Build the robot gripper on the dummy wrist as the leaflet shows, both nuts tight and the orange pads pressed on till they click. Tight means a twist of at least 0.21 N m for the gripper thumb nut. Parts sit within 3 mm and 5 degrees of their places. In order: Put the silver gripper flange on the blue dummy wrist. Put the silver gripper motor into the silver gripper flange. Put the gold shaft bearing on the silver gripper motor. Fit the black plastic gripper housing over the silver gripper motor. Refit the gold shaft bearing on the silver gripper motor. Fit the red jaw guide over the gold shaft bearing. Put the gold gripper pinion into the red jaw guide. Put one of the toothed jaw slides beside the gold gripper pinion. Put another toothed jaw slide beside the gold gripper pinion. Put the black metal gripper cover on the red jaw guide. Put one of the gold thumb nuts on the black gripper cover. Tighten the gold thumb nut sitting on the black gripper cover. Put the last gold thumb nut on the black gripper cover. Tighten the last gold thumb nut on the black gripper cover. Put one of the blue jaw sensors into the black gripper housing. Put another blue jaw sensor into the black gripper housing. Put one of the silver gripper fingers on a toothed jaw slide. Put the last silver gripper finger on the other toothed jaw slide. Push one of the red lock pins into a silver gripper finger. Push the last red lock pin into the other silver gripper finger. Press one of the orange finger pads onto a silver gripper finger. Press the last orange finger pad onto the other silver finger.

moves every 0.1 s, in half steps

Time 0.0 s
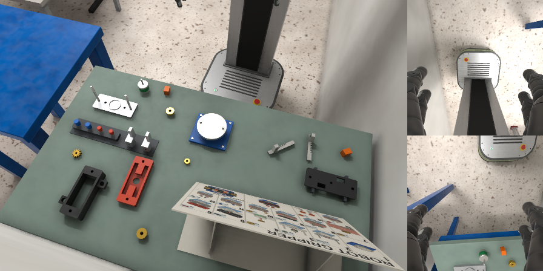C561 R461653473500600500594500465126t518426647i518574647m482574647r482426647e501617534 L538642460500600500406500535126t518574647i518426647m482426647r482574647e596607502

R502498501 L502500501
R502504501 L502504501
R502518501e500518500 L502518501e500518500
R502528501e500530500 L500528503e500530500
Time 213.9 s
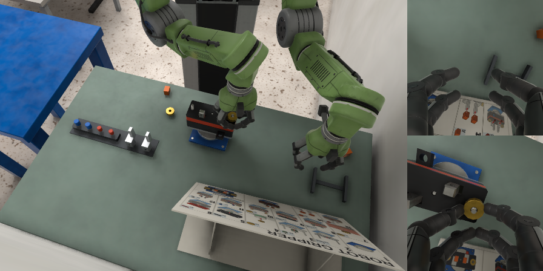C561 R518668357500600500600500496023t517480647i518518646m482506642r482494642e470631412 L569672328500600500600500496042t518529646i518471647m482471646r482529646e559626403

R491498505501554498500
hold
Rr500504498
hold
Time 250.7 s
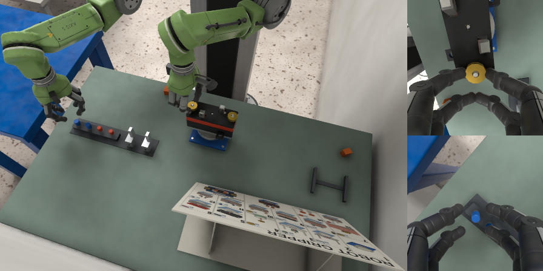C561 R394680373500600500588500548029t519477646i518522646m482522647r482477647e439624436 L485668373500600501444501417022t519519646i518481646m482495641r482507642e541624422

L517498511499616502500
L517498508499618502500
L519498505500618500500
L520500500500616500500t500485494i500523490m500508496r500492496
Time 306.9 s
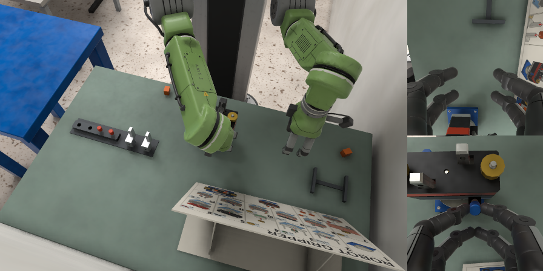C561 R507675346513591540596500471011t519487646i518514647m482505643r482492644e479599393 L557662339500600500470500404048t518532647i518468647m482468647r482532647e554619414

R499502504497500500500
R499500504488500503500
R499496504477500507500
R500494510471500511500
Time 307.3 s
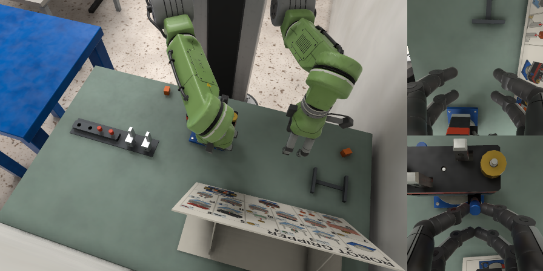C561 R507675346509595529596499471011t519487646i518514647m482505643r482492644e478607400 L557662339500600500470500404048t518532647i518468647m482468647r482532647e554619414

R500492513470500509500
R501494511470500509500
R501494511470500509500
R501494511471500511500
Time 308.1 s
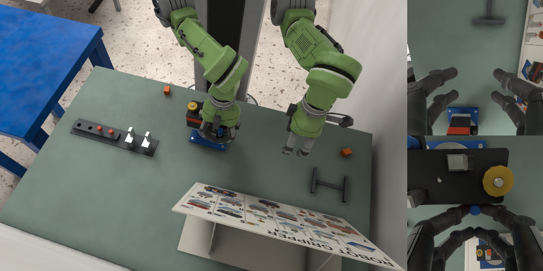C561 R508674349498600493596500471011t519487646i518514647m482505643r482492644e477624422 L557662339500600500470500404048t518532647i518468647m482468647r482532647e554619414

hold
hold
hold
hold
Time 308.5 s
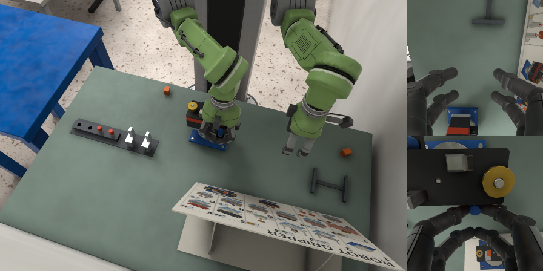C561 R508674349498600493596500471011t519487646i518514647m482505643r482492644e477625422 L557662339500600500470500404048t518532647i518468647m482468647r482532647e554619414

R498498503501500498500
R498502503504500498500
R499506502507500498500
R499508502510500497500
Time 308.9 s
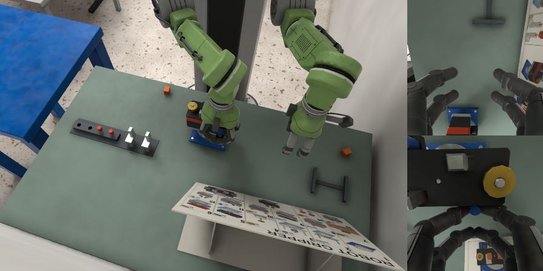C561 R508675349499600497596500471011t519487646i518514647m482505643r482492644e477624421 L557662339500600500470500404048t518532647i518468647m482468647r482532647e554619414

R499510502510500497500
R499508502508500496500
R499508502508500496500
R499508502508500496500
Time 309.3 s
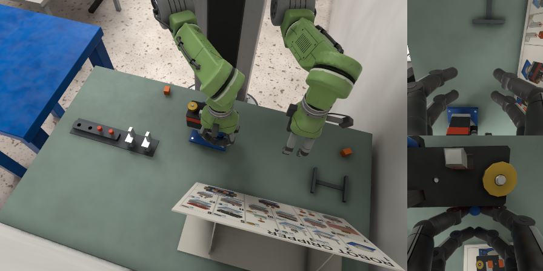C561 R508677348502600504596499471011t519487646i518513647m482505643r482492644e477622417 L557662339500600500470500404048t518532647i518468647m482468647r482532647e554619414

R498510503507500498500
hold
R499498502497500500500
R499494502494500501500i500486494m500494498r500506498
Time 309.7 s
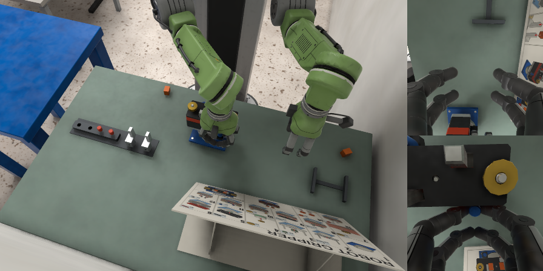C561 R508677348503600505596499471010t519487646i518513647m482505643r482492644e477621416 L557663338500600500470500404048t518532647i518468647m482468647r482532647e554619414

R499496504
hold
hold
hold
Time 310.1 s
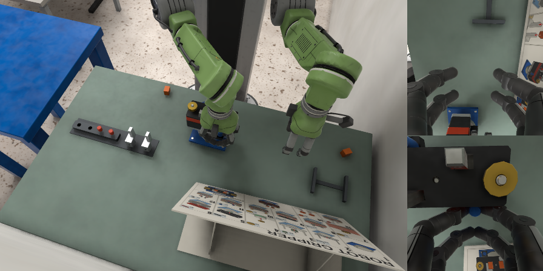C561 R508677349502600504596499471011t519487646i518514647m482505644r482492644e477622417 L557662339500600500470500404048t518532647i518468647m482468647r482532647e554619414

R498500503499500502500t500507498i500490496m500496498r500504498
Rt500502499i500497499m500499499r500501499
R499498504499500502500t500499500i500501500m500501500r500499500
Rt500499500i500501500m500502500r500499500
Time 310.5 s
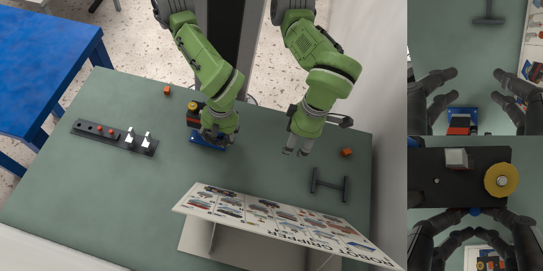C561 R508677349501600504596500471014t519485647i518515647m482506644r482491644e477622418 L557662339500600500470500404048t518532647i518468647m482468647r482532647e554619414

Rt500498500i500502500m500502500r500498500
R499498502t500498500i500502500m500503500r500497500
Rt500494500i500506500m500509501r500492501
Rt500489500i500510500m500517502r500486502
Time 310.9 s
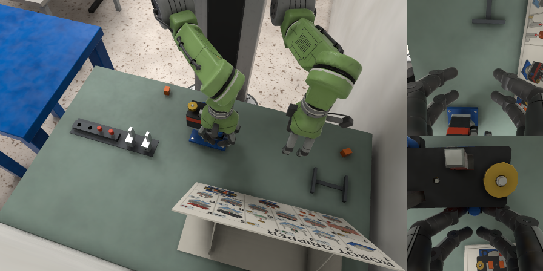C561 R508677349501600504596500471021t519481647i518519647m482511644r482486645e478622417 L557662339500600500470500404048t518532647i518468647m482468647r482532647e554619414

Rt500491500m500516502r500487502
Rm500512502r500490502
Rm500506501r500494501
hold
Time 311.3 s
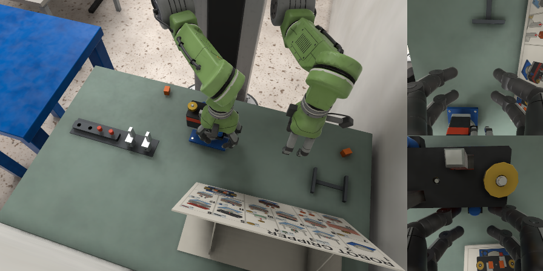C561 R508677349501600504596500471036t519474647i518526647m482525647r482475647e478622417 L557662339500600500470500404048t518532647i518468647m482468647r482532647e554619414

R498494503t500498500i500503500m500504500r500496500
R495476504498502499500t500494500i500506500m500507500r500494500
R484460505498510499500m500506500
R447456509500534500500
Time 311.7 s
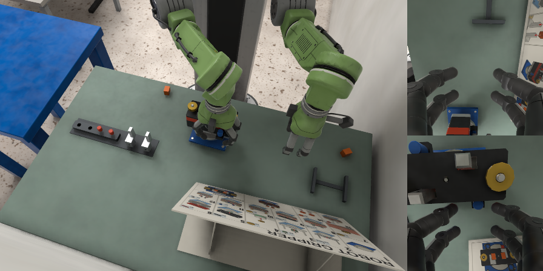C561 R505671349502600503593499464046t519469647i518531647m482531647r482469647e477622418 L557662339500600500470500404048t518532647i518468647m482468647r482532647e554619414

R409460516500556503500
R382466517499572502500
R371474519500580500500
R367486521502584501500
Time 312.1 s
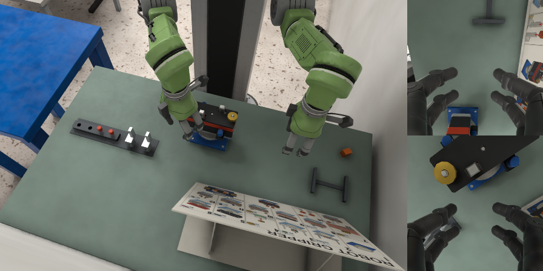C561 R479665352503600501560499420048t519468647i518532647m482532647r482468647e467626424 L557662339500600500470500404048t518532647i518468647m482468647r482532647e554619414

R366498519502586504500
R368516519502584504500
R371530519502582504500
R382542517500574503500
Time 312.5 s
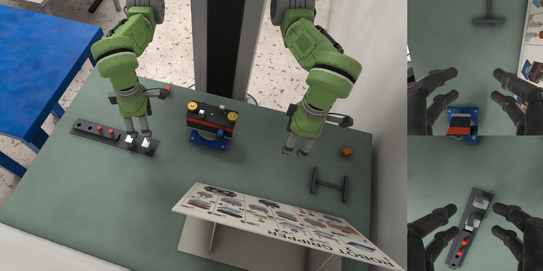C561 R451669356502600500502500400048t519468647i518532647m482532647r482468647e457629429 L557662339500600500470500404048t518532647i518468647m482468647r482532647e554619414

R399548515500564503500
R425540512500548503500
R453526509500530503500
R479512504500514503500
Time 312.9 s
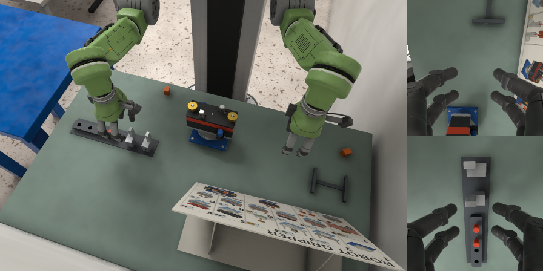C561 R437677358501600501471501404048t519468647i518532647m482532647r482468647e452631431 L557662339500600500470500404048t518532647i518468647m482468647r482532647e554619414

R496502502499504502500
R500498503
hold
R500502503
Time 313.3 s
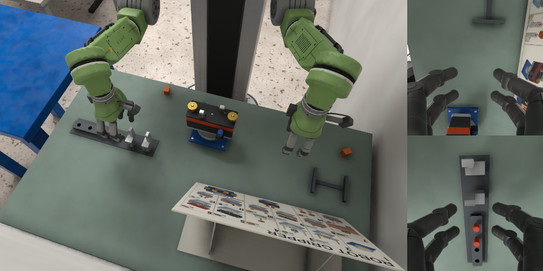C561 R437677358501600500470500405048t519468647i518532647m482532647r482468647e452631431 L557662339500600500470500404048t518532647i518468647m482468647r482532647e554619414

R502516501
R502530501
R502544501499498502500
R502548501
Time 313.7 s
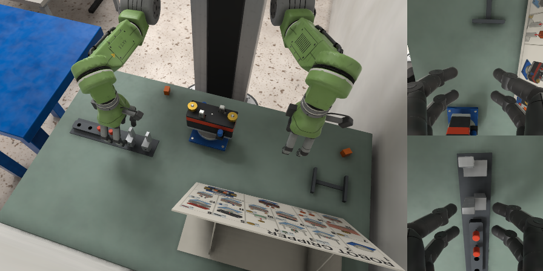C561 R437685358500600500471500404048t519468647i518532647m482532647r482468647e452632432 L557662339500600500470500404048t518532647i518468647m482468647r482532647e554619414

R502540501
R500528503t500503500i500496500m500497500r500504500
R500514503t500509500i500490500m500491500r500509500
R500506503t500512500i500487500m500488500r500513500
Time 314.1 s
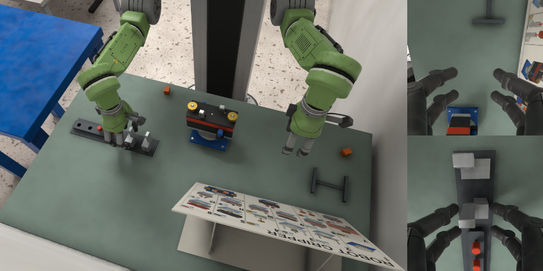C561 R437690357500600500471500404037t519473647i518527647m482527647r482473647e453633433 L557662339500600500470500404048t518532647i518468647m482468647r482532647e554619414

Rt500503500i500497499m500498500r500502499
Rt500506498i500489496m500490497r500510497
Rt500514494i500477491m500480492r500520492
Rt500522491i500468486m500470487r500530487
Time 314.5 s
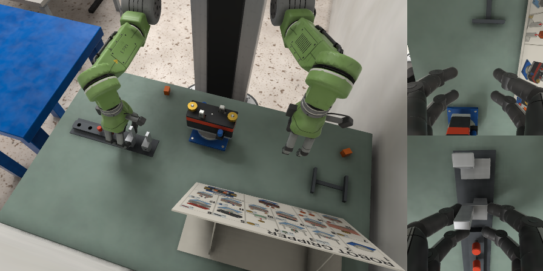C561 R437691357500600500471500404029t519478646i518523646m482512642r482489643e453633433 L557662339500600500470500404048t518532647i518468647m482468647r482532647e554619414

Ri500469486
Rt500523491i500467485r500515493
Rt500521492i500469487m500489496r500512495
Rt500520493i500470488m500490497r500510496
Rt500518494i500472489m500492497r500508497
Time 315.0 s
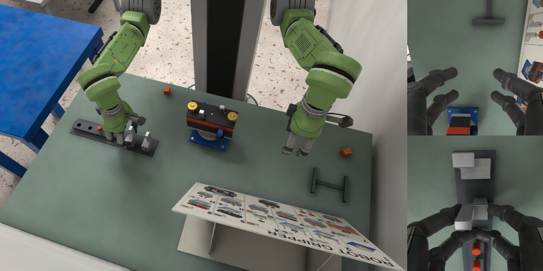C561 R437691357500600500471500404028t519479646i518523646m482506641r482495641e453633433 L557662339500600500470500404048t518532647i518468647m482468647r482532647e554619414

Rt500517494i500473490m500493497r500507497
R502498501t500516495i500475491m500495498r500506498
Rt500514495i500477492m500497498r500504498
Rt500513496i500479493m500498499r500503499
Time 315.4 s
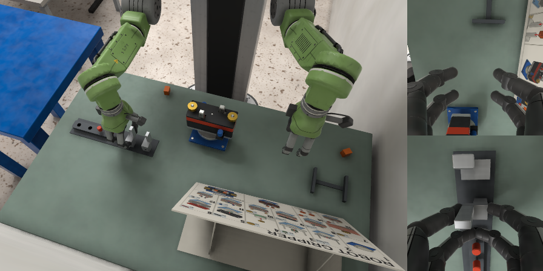C561 R437690357500600500471500404029t519478646i518523646m482507641r482494642e453633433 L557662339500600500470500404048t518532647i518468647m482468647r482532647e554619414

Rt500512496i500481494m500499500r500501500
R500486503t500511496i500482494m500500501r500499500
R500468503
R508450503500490500500t500511497i500483495m500501500
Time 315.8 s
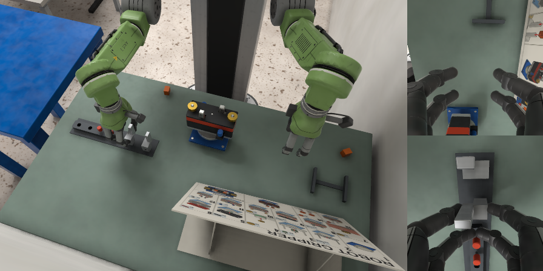C561 R437686357500600499472499404029t519478646i518523647m482508643r482493642e453632433 L557662339500600500470500404048t518532647i518468647m482468647r482532647e554619414

R520436503502476501500t500510497
R541422506502454501500
R563408506500426500500i500484495r500499501
R568414507501420498500
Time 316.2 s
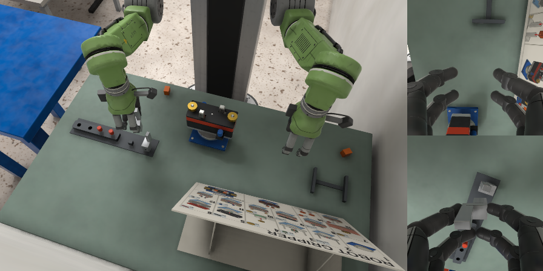C561 R448668359499600499514499401029t519477647i518523647m482509642r482493642e455631432 L557662339500600500470500404048t518532647i518468647m482468647r482532647e554619414

R559434506503432500500
R550446504503442500500
R549450505501440498500
R562454508501426498500
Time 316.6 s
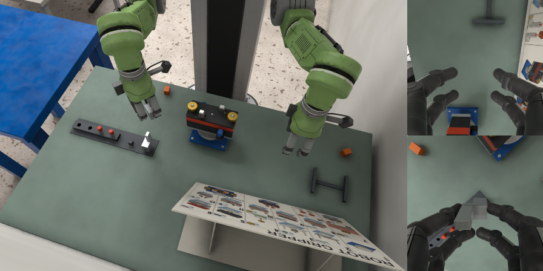C561 R460656360500600499558500419029t519477647i518523647m482509642r482492643e459623432 L557662339500600500470500404048t518532647i518468647m482468647r482532647e554619414

R574460509500412500500
R581474510500404500500
R582490508500404500500
R581498507501404498500
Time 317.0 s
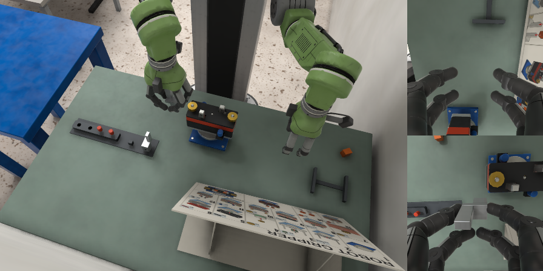C561 R478652361499600499598500478029t519477647i518523647m482509642r482492643e464617433 L557662339500600500470500404048t518532647i518468647m482468647r482532647e554619414

R579500509501404498500
R579500509500406500500
R578502510498406499500
R580506511500404497500
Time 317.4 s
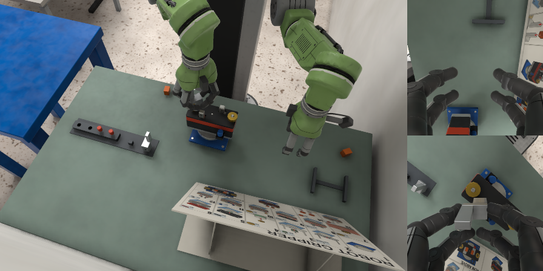C561 R495653363500600500587500549029t519477647i518523647m482509642r482492643e469614432 L557662339500600500470500405048t518532647i518468647m482468647r482532647e554619414

R578508510500406497500
R575510508498412499500
R565510508500422500500
R548506507500442500500
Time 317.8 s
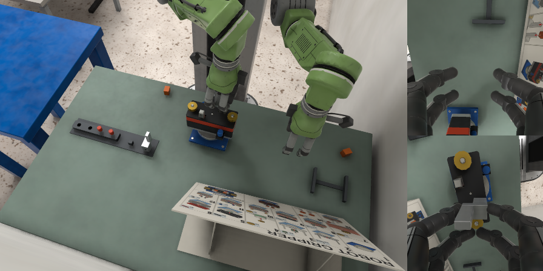C561 R511655365499600501540500591029t519477647i518523647m482509642r482492643e475612430 L557662339500600500470500404048t518532647i518468647m482468647r482532647e554619414

R529502505500462497500
R512500504500482497500
hold
hold
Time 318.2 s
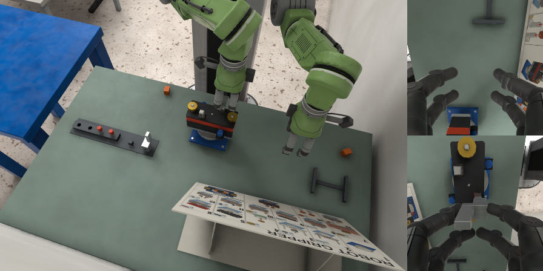C561 R514656365500600501529499596029t519477647i518523647m482509642r482492643e477612430 L557662339500600500470500404048t518532647i518468647m482468647r482532647e554619414

hold
hold
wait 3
R499500502
R496502502497500500500
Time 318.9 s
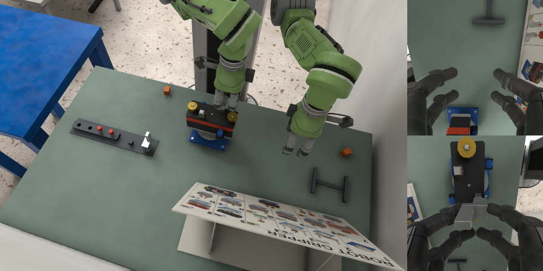C561 R514656365500600501529499596029t519477647i518523647m482509642r482492643e477612430 L557662339500600500470500404048t518532647i518468647m482468647r482532647e554619414

R496502502494500501500
R499504504493500499500
R499506504
R498506503496500499500
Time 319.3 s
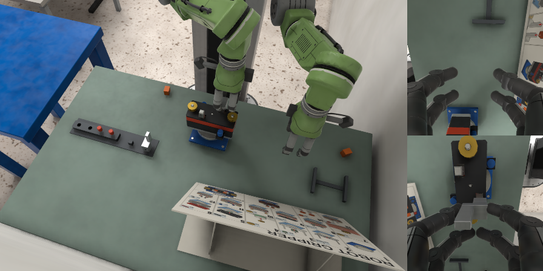C561 R514657365500600497529503596029t519477647i518523647m482509642r482492643e476614432 L557662339500600500470500404048t518532647i518468647m482468647r482532647e554619414

R498508503
R499510502
R499510502
R498510503
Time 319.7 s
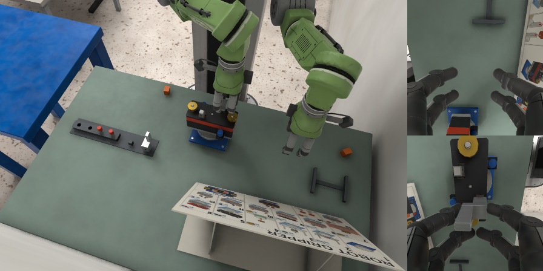C561 R514659365501600496529504596029t519477647i518523647m482509642r482492643e476615433 L557662339500600500470500404048t518532647i518468647m482468647r482532647e554619414

R498510503
R499510502
R499508502
R499508502
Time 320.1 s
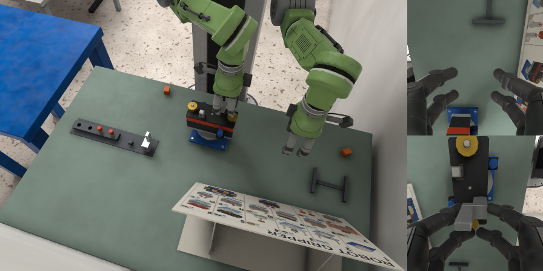C561 R513662365501600496529504596029t519477647i518523647m482509642r482492643e476616433 L557662339500600500470500404048t518532647i518468647m482468647r482532647e554619414

R500510503
R500510503
R499508502
R498506503
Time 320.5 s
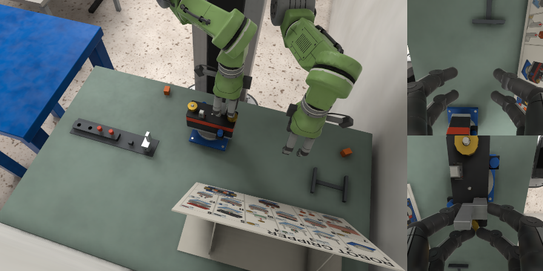C561 R514664365501600495529504596029t519477647i518522647m482509642r482492643e476617433 L557662339500600500470500404048t518532647i518468647m482468647r482532647e554619414

R499498504
hold
R499500502
hold
